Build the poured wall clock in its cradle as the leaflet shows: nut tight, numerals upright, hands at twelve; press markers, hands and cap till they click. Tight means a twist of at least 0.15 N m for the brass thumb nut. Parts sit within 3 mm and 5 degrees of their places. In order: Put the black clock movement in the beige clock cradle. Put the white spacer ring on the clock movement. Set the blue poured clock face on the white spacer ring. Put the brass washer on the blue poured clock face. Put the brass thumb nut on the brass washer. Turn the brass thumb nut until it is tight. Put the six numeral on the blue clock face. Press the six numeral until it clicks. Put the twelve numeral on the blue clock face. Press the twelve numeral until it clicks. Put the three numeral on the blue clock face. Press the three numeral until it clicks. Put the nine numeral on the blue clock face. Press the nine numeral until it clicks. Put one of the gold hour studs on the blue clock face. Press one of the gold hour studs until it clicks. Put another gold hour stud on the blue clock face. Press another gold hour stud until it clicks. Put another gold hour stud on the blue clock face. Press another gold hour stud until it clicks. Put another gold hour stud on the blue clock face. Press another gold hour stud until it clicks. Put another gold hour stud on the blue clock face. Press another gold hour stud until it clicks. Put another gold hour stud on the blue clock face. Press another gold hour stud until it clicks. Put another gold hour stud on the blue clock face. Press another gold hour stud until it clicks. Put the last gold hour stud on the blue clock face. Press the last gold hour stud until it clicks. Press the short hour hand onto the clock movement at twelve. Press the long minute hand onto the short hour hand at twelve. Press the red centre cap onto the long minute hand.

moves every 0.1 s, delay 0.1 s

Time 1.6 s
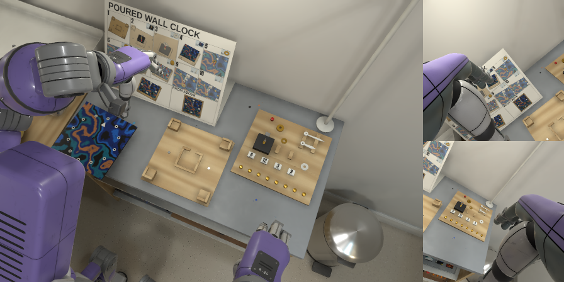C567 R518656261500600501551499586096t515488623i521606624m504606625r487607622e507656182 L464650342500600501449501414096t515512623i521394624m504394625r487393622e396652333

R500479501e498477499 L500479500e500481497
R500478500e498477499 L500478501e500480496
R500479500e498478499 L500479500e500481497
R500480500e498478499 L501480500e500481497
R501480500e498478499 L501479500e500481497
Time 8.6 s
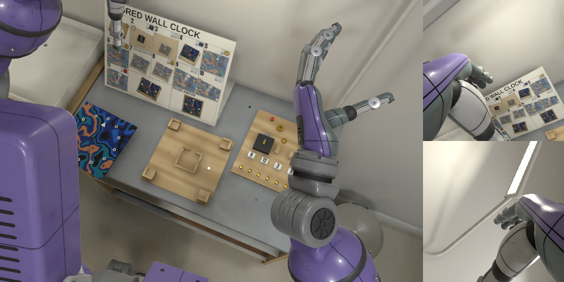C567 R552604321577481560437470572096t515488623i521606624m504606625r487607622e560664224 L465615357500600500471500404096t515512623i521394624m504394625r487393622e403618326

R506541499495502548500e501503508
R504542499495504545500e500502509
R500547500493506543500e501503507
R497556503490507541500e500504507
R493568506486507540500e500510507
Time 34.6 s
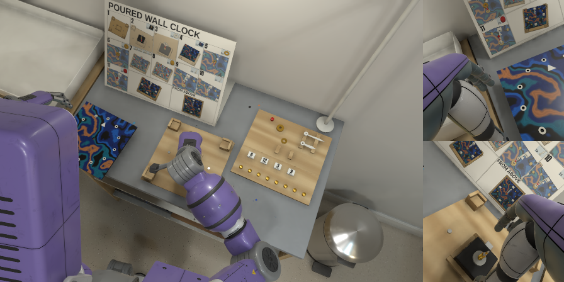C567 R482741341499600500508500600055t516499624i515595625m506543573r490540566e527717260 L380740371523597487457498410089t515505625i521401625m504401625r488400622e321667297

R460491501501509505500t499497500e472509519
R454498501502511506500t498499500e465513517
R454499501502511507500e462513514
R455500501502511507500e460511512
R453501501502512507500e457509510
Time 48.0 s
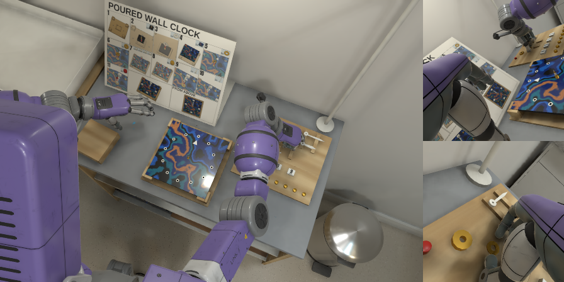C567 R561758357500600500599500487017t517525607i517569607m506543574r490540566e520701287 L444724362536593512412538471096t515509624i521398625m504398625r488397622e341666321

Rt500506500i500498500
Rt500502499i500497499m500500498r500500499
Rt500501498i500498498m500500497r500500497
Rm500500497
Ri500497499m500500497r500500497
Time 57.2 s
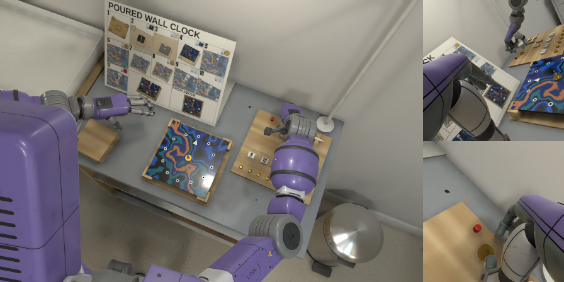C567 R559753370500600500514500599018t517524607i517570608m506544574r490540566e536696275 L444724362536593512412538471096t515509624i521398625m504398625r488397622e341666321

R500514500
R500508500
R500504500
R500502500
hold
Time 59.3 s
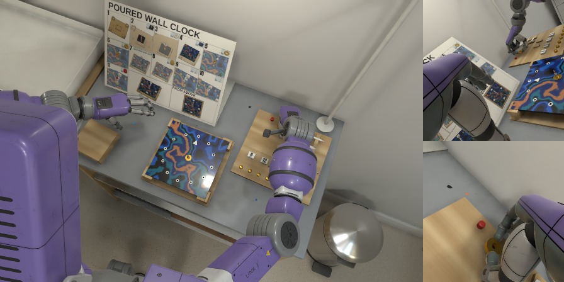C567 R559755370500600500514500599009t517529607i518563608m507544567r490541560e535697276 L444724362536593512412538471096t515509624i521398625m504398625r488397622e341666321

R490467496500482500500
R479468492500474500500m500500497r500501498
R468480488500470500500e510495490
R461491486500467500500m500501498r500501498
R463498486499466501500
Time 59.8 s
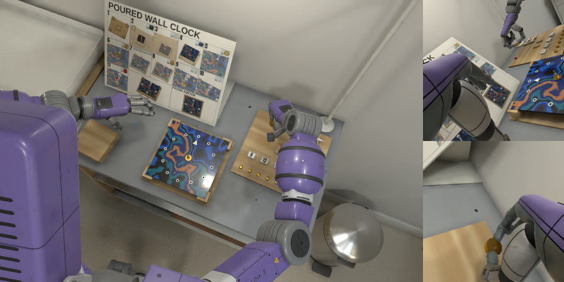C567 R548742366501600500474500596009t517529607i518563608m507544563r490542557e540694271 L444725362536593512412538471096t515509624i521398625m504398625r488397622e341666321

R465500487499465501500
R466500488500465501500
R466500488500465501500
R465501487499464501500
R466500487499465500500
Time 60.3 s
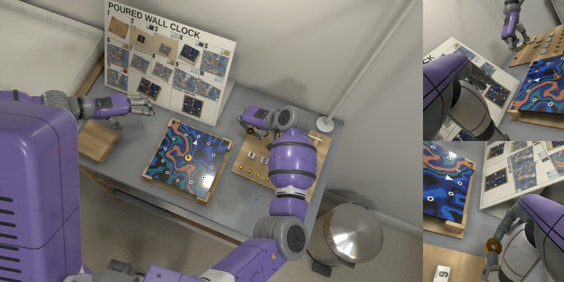C567 R529742359500600501421500561010t517529607i518563608m507545563r490543556e538695274 L444724362536593512412537471096t515509624i521398625m504398625r488397622e341666322

R465500488499465500500
R466500488499465501500
R466501488499465501500
R466501488500465500500
R465500488500465500500
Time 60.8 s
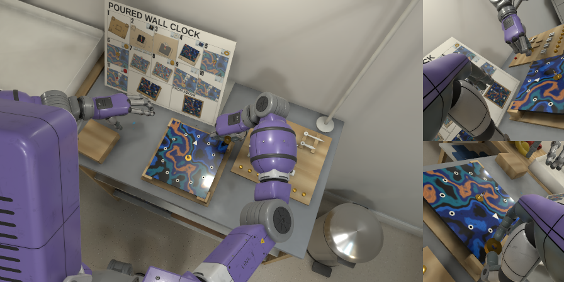C567 R511742352500600500400500500010t517529607i518563608m507545563r490543556e531694282 L444724362536593512412537471096t515509624i521398625m504398625r488397622e341666321

R466500487499465500500
R466500487499465500500
R467500488499466500500e482495516
R466500488500466500500e484490516
R468502488500468500500e486488515
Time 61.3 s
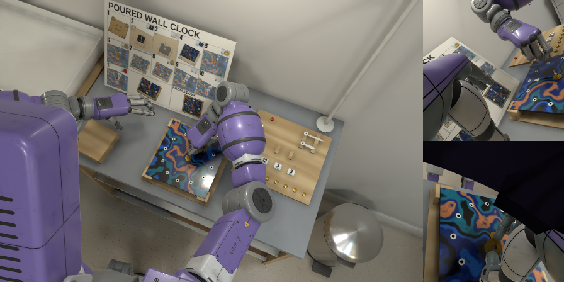C567 R493742345500600500421500439010t517529607i518563608m507545563r490543556e522693291 L444725362536593512412537471096t515509624i521398625m504398625r488397622e341666322

R471508489499471500500e485489514
R480510492499479500500e487493511
R492504497
hold
R500501500
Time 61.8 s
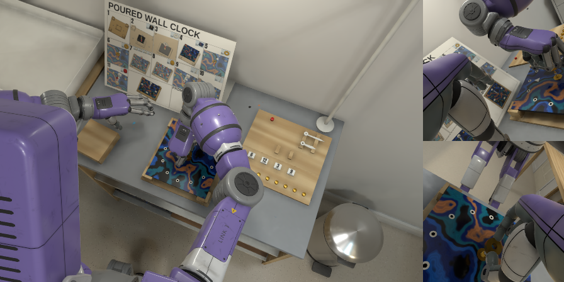C567 R482745341500600500449500414010t517529607i518563608m507545563r490543556e515688297 L444724362536593512412538471096t515509624i521398625m504398625r488397622e341666321

hold
hold
hold
R500501500
R500503501500499500500
R499506501
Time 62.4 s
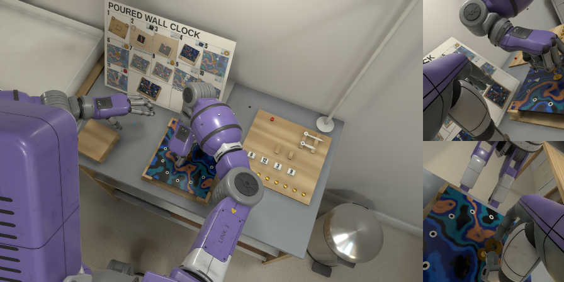C567 R482745341500600500448500414010t517529607i518563608m507545563r490543556e515689297 L444724362536593512412538471096t515509624i521398625m504398625r488397622e341666321

R499507500
R500508500
R501507500
R500506500
R500505500
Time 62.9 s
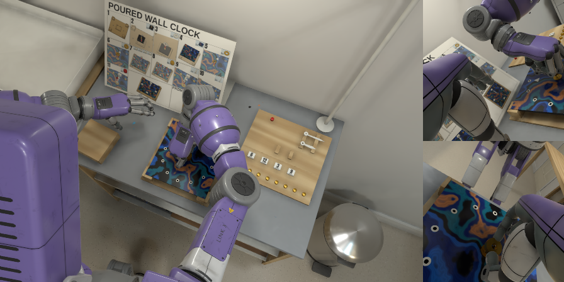C567 R482749341500600500449500414010t517529607i518563608m507545563r490543556e513690298 L444724362536593512412537471096t515509624i521398625m504398625r488397622e341666321

R500505500
R500504500500504500500
R500503501500522500500
R501501501500542500500
R502501501500551500500e538513468
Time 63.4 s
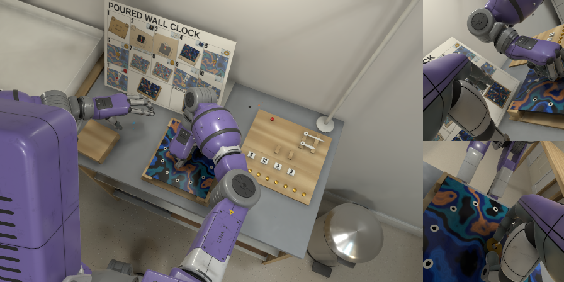C567 R482751342500600500438500422010t517529607i518563608m507545563r490543556e515692296 L444724362536593512412538471096t515509624i521398625m504398625r488397622e341666321

R502501501500554501500
R502501500500553501500
R502501500500554500500
R502501500500553500500
R502501500501553501500
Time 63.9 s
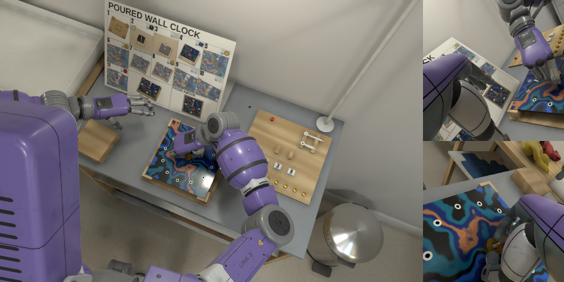C567 R482751342501600500400501508010t517529607i518563608m507545563r490543556e534699276 L444724362536593512412538471096t515509624i521398625m504398625r488397622e341666321

R501501499501552501500
R501501499500551501500e503517472
R501501499500551501500
R501501499501552500500
R500501499501553499500
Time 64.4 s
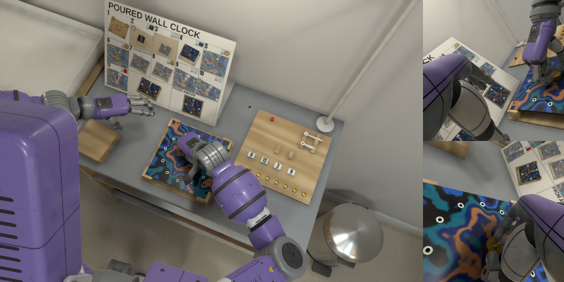C567 R483751342500600499450501586010t517529607i518563608m507545563r490543556e538706260 L444725362536593512412538471096t515509624i521398625m504398625r488397622e341666322

R500501499500553500500
R500501499500553500500
R500501499500553499500
R500501499500553499500
R499501499500551499500
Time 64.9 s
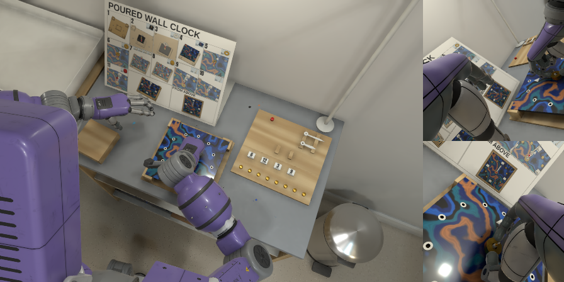C567 R483751341499600500544501590010t517529607i518563608m507545563r490543556e520721262 L444724362536593512412537471096t515509624i521398625m504398625r488397622e341666321

R499501499500534499500
hold
R500500500499503499500
hold
hold
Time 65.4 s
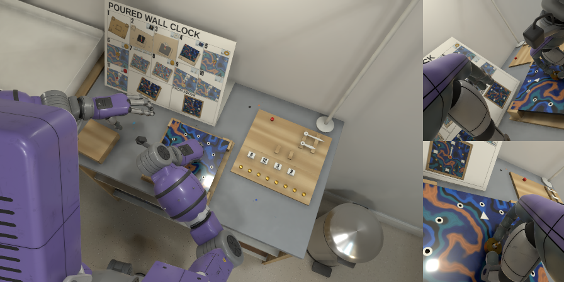C567 R483751341499600500582501558009t517529607i518563608m507545563r490543556e506725268 L444724362536593512412537471096t515509624i521398625m504398625r488397622e341666322

R500501500500499500500t502509496i502491496
R500501500500497500500t501504499i501496499
R500501500500495500500t500499500i500501500e507497499
R500501500500491500500
R501501501500475500500t499498500i499502500
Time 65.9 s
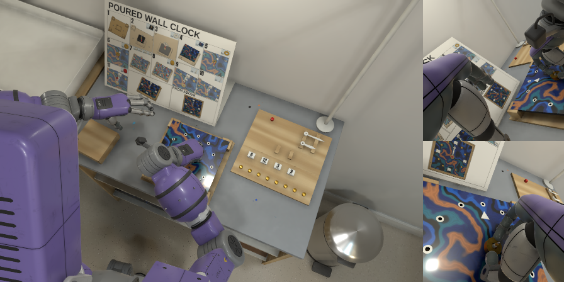C567 R483751341500600500579500561010t518529607i518564608m507545563r490543556e507724267 L444724362536593512412538471096t515509624i521398625m504398625r488397622e341666321

R501500501500458500500t499497500i499502499
R501500501500450500500t499496501i500503500e548482481
R500500501501448501500t499497500
R500499501500447501500t500499500i500502500m500499503r500499502
R500499501500447501500t501501499m500499507r500499505
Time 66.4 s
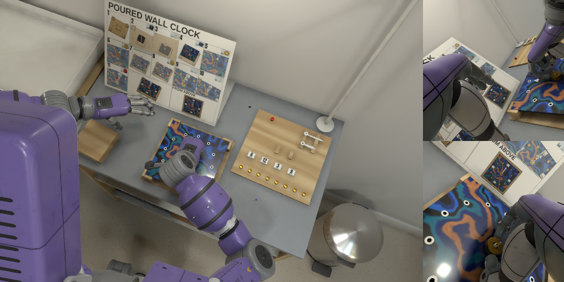C567 R483752341501600499519500598017t516525607i517567608m507545563r490543556e526717260 L444724362536593512412538471096t515509624i521398625m504398625r488397622e341666321

R500499502500449501500m500498507r500497506
R500499502500448502500m500500506r500498506
R500499502500449502500m500500505r500499505
R500498502500449502500r500501504
R499499502500449501500
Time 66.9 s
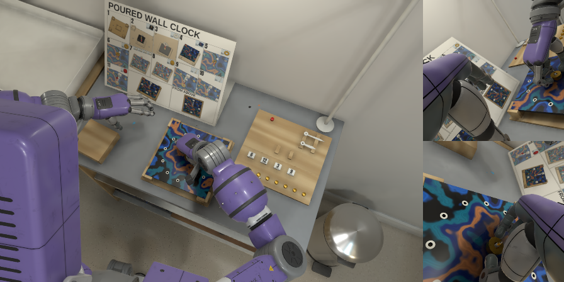C567 R483752341501600499429501571016t517525607i517568608m507543572r490540563e539703263 L444724362536593512412537471096t515509624i521398625m504398625r488397622e341666321

R498499501500447501500m500500501
R498499501500447501500
R498498500500447501500
R498499500500448500500
R498499500499448500500
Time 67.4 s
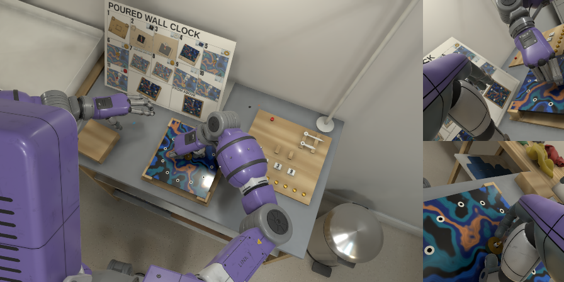C567 R483752342500600501402500482015t517526606i517569608m507543574r490541566e530698281 L444724362536593512412537471096t515509624i521398625m504398625r488397622e341666321

R498499499499448499500
R498499499500451499500
R499499499500469499500
R500499500499488499500
hold
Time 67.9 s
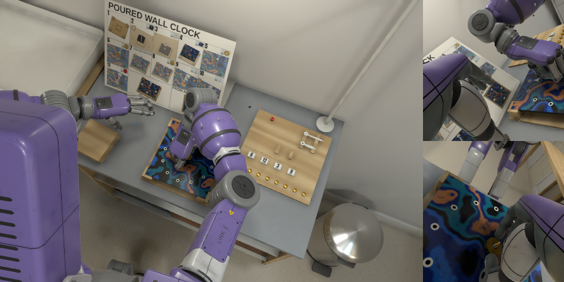C567 R482752341499600500447500415015t517526606i517569608m507543574r490541566e513692297 L444724362536593512412537471096t515509624i521398625m504398625r488397622e341666321

hold
R499500500t500503500i500497500
Rt500505500i500495500
Ri500495500
Rt500498500i501495500
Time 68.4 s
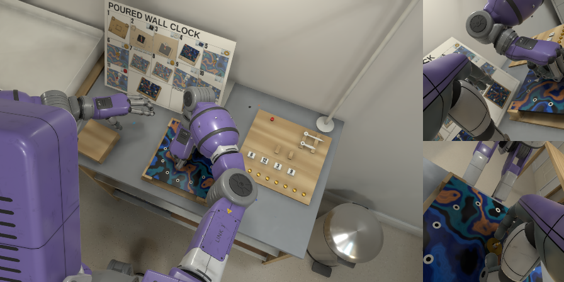C567 R482751341500600500449500414012t517528607i517566608m507543574r490541566e512691297 L444724362536593512412538471096t515509624i521398625m504398625r488397622e341666321

Rt500500499i500498499
Rt500505497i501494496m500500498r500500498
Rt501510496i502492495m500500497r500500497
Rt501505498i501495498m500500497
R500500500500504500500t501503499i501496499m500500497r500500497
R501500500500522500500t500503499m500500497r500500497e518503490
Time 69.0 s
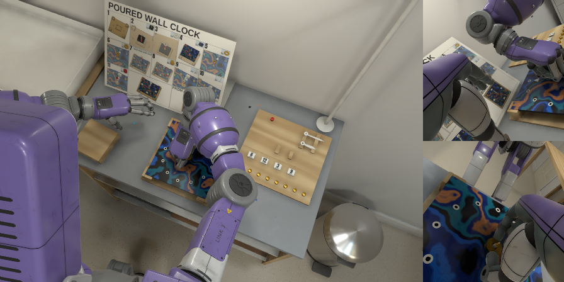C567 R482751341500600500449500414010t517529606i518564607m507543571r490541563e512691297 L444724362536593512412538471096t515509624i521398625m504398625r488397622e341666321

R501501501500541500500m500500497
R502501501500551500500t500503498m500500497r500500497
R502501500500553501500t500504498i500494497m500500497
R502501500500554501500t501506497i501493496m500500497r500501497
R502500500500552500500t501507497i501491496m500500497e532509459
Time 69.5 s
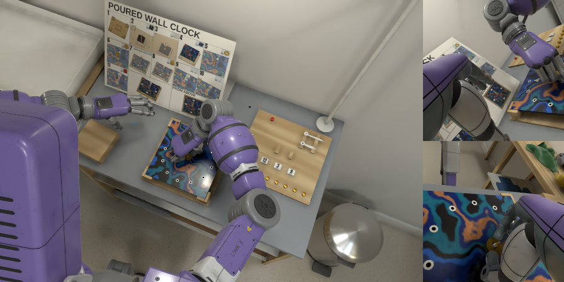C567 R482752342501600500405500469009t517529606i518564608m507543567r490541559e527697285 L444724362536593512412538471096t515509624i521398625m504398625r488397622e341666321

R502500500501554500500t501508497m500501498r500501498
R502500499501553501500t500509496i502489495m500501498r500501499
R501500499501552501500t500509496m500501499r500501499e512512466
R501501499500551501500t501511495i503487494m500501499e501520470
R501501499500551500500i502487494
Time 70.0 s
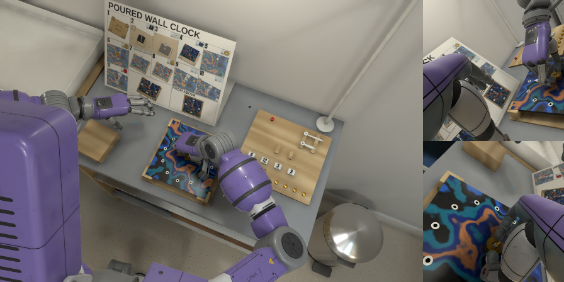C567 R483752342501600499421501562010t518530606i518564608m507544563r490542556e539702265 L444724362536593512412538471096t515509624i521398625m504398625r488397622e341666321

R500501498501553500500
R500501498501553500500
R500501499501553500500
R500501499500553499500
R499500499500553499500
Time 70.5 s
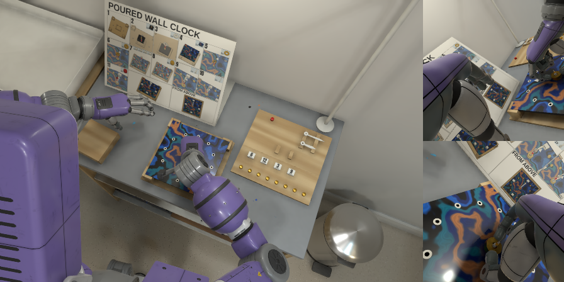C567 R483752341499600500506500600010t518530606i518564608m507545563r490543556e529716258 L444724362536593512412537471096t515509624i521398625m504398625r488397622e341666321

R499500499500555499500
R499501499500552499500e451513522
R499500499500534499500
hold
hold
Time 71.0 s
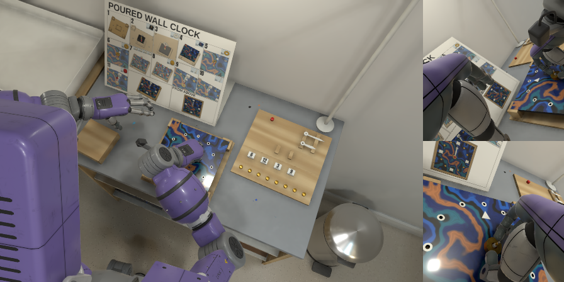C567 R483752341499600500580501559010t518530606i518564608m507545563r490543556e506725267 L444724362536593512412537471096t515509624i521398625m504398625r488397622e341666322

hold
Rt500509496i502490495
R500500501500498499500t500503499i501496499
R500500501500496500500t500499500i500501500
R500501500500491500500
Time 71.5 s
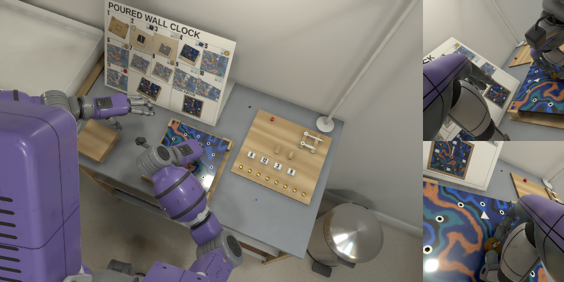C567 R483751341500600500580500560010t518529606i518564608m507545563r490543556e506725267 L444724362536593512412538471096t515509624i521398625m504398625r488397622e341666322

R501501501500475500500t500498500i500502500
R501501501500458500500t500497501i500503500
R501500501500449500500t500497501e549482481
R501499501500448501500t499498500i499502500
R500499501500448501500m500499505r500499504
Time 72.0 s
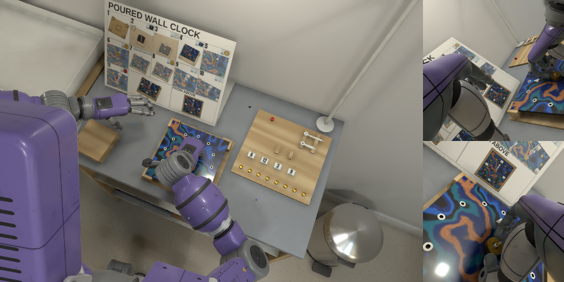C567 R483752341501600500528500596016t518526607i518568608m507545563r490543556e521721261 L444724362536593512412538471096t515509624i521398625m504398625r488397622e341666321

R500499501500448501500t499500499m500499506r500498506
R500500501500448501500m500500506r500497507
R500499501500448502500m500500506r500499505
R500499502500449502500m500499505r500500504
R500499502500448501500m500499504
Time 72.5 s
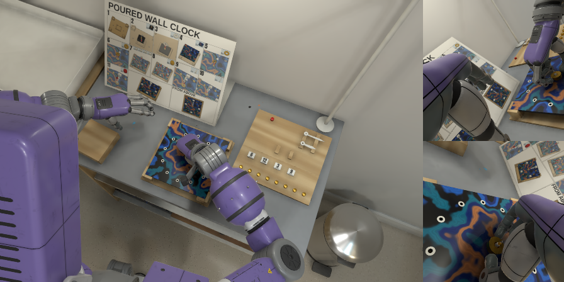C567 R483752341501600500437501578016t517525606i517568608m507544571r490540564e538706260 L444724362536593512412537471096t515509624i521398625m504398625r488397622e341666321

R499499502500448501500
R498498501500447501500
R498499501499448501500
R498499500499447501500
R498499500500448500500
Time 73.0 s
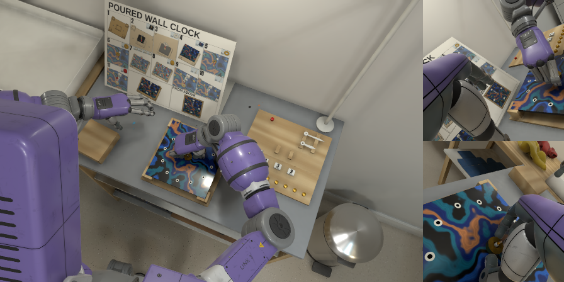C567 R483752342500600500400500492015t517525606i517568608m507543574r490540566e532699277 L444724362536593512412537471096t515509624i521398625m504398625r488397622e341666321

R498499499500448500500
R498499499499448499500
R498499499499452499500
R499499500500469499500
R500499500500489499500
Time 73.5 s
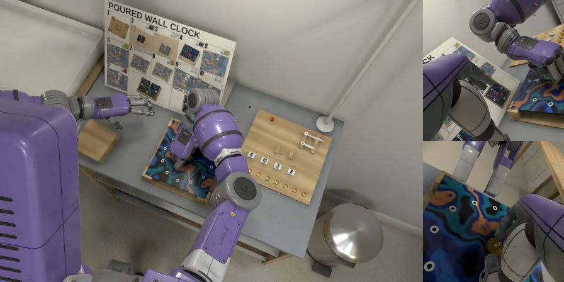C567 R482752342499600500445499416015t517525606i517568608m507543574r490540566e514693296 L444724362536593512412537471096t515509624i521398625m504398625r488397622e341666321

hold
hold
Rt500503500i500497499
Rt500505500i501494499
Ri501495500
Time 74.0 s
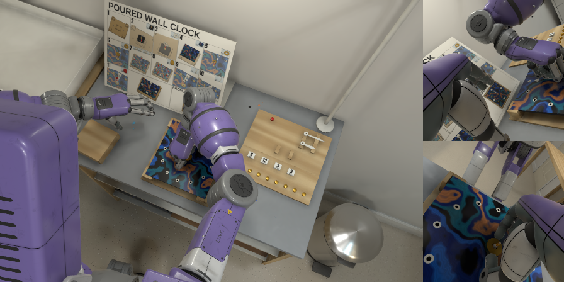C567 R482752341500600500449500414013t517527606i517567608m507543574r490540566e512692297 L444724362536593512412538471096t515509624i521398625m504398625r488397622e341666321

Rt500503500i500495500
Rt500500499i500498499
Rt500505498i501494497m500500498r500500498
Rt501509496i502491495m500500497r500500497
Rt501510496i502490495m500500497
R500501500500503500500t501512495i502488495m500500497r500500497
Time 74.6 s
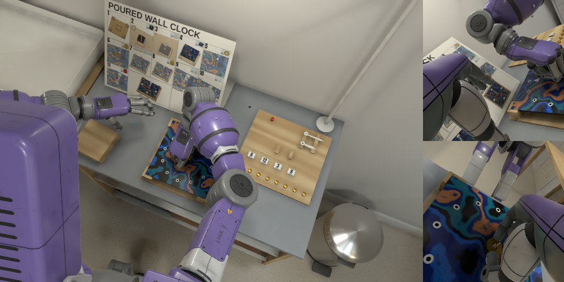C567 R482751342500600500449500414009t517529606i518563608m507543571r490540563e512692297 L444724362536593512412538471096t515509624i521398625m504398625r488397622e341666321

R501501500500522500500m500500497r500500497e516504490
R501501500500542500500m500500497
R502502500500551500500m500500497r500500497
R502502501500553501500
R502502500500553501500i502488494m500500497r500501497e535513460
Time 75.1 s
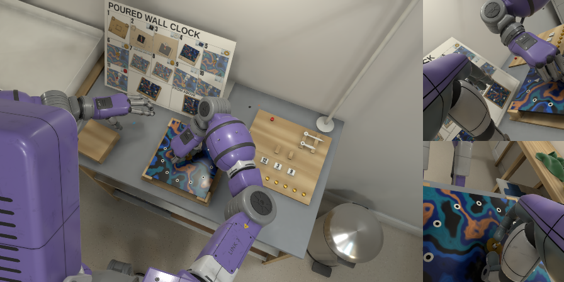C567 R482751342501600500409501459009t517529607i518563608m507544567r490541559e522696289 L444724362536593512412538471096t515509624i521398625m504398625r488397622e341666321

R502502500500553500500
R502502500500553501500
R502502499500554501500m500501498r500501499
R502502499500552501500
R501502499500551501500e502519471
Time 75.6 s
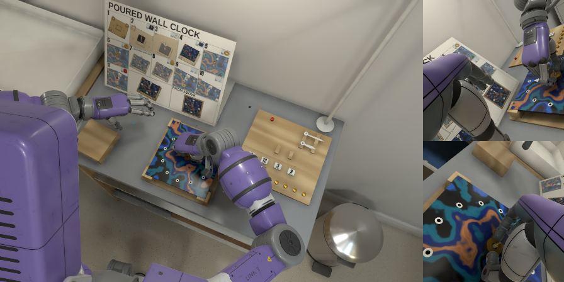C567 R483751342501600500415501553009t517530607i518563608m507544564r490542557e538701268 L444724361536593512412538471096t515509624i521398625m504398625r488397622e341666321

R501502498500552501500
R501502498500554500500
R500502499500553500500
R500502499501554500500
R500502499500553499500
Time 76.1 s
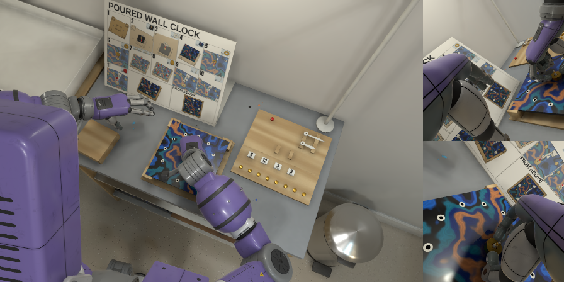C567 R483751341499600499496501600009t517530607i518563608m507545563r490542556e532713258 L444724362536593512412538471096t515509624i521398625m504398625r488397622e341666322

R500502499500554499500
R500502499500554499500
R500502499500551499500
R499501499500534499500
R500501499500514499500
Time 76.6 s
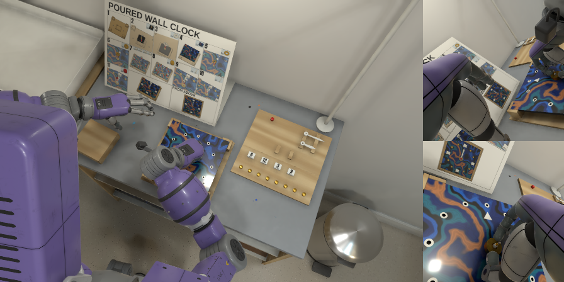C567 R483752341499600500578500562009t517530607i518563608m507545563r490542556e508725265 L444724362536593512412537471096t515509624i521398625m504398625r488397622e341666321

hold
hold
Rt502509496i502490496r500501500
R500501500500498500500t501504499i501496499
R500501500500495500500t500499500i500501500r500499500
R500501500500491500500r500499500
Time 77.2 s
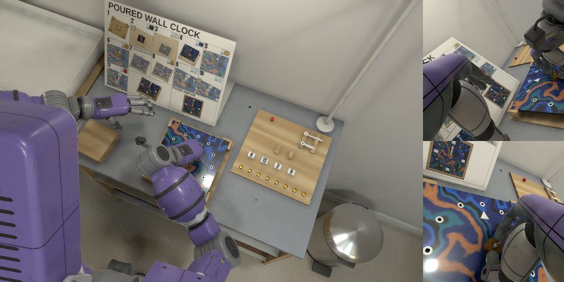C567 R483751341500600500581500559009t517530607i518563608m507545563r490543556e505726267 L444724362536593512412538471096t515509624i521398625m504398625r488397622e341666322

R501502501500475500500t499498500i499502500e526494490
R501501501500458500500t499497501i499502500
R501500501500450500500t499496500i500503500
R501500501500447501500
R500499501500447501500t500499499m500499503r500499502e545472489
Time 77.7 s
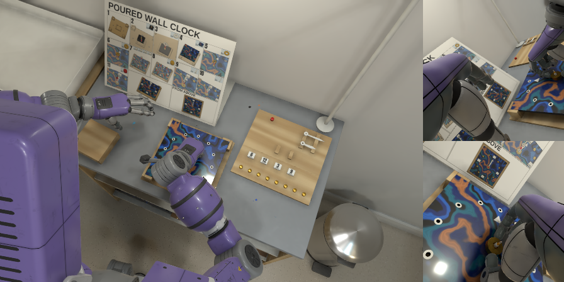C567 R483752341501600500538500592015t516526607i517567608m507545563r490542556e519722260 L444724362536593512412538471096t515509624i521398625m504398625r488397622e341666321

R500499501500447501500t501501500m500500506r500499505
R500499502500447501500m500498507r500499507
R500499502500448502500m500500506r500499506
R500499502500449502500m500500505r500499504
R500499502500448501500r500500503
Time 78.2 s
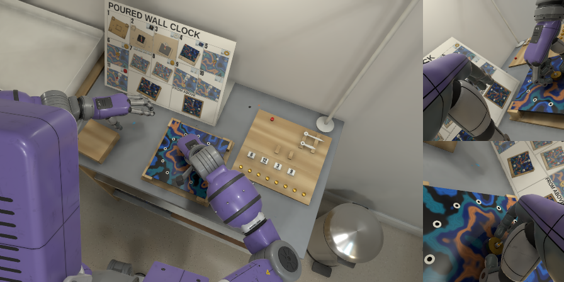C567 R483752341501600499445501583015t517526607i517568608m507543570r490541563e537707260 L444724362536593512412538471096t515509624i521398625m504398625r488397622e341666321

R499499501500447501500m500500502
R498498501500447501500
R497498501500447501500
R497499500499447501500
R498500500499448500500m500500501
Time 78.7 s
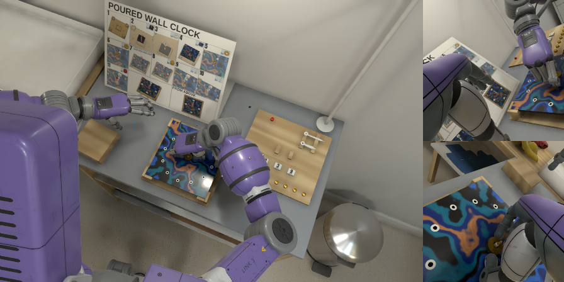C567 R483752342501600501400501501015t517526607i517568608m507543574r490541566e532700277 L444724362536593512412537471096t515509624i521398625m504398625r488397622e341666321

R498499500500448500500
R498499499500448500500
R499499499499451499500
R499499500499469499500
R499499500500489499500
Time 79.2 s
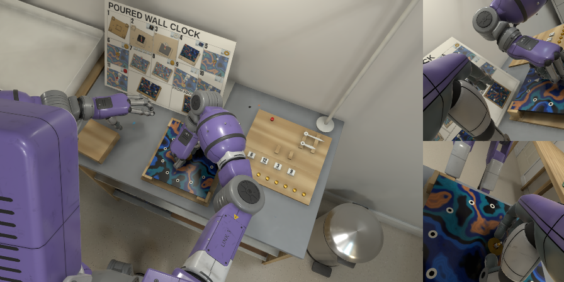C567 R482752341499600500441500420015t517526607i517568608m507543574r490541566e514693296 L444724362536593512412537471096t515509624i521398625m504398625r488397622e341666321

R501499499500498499500
hold
R500500501t500503500i500497500
Rt500505500i500494500
hold
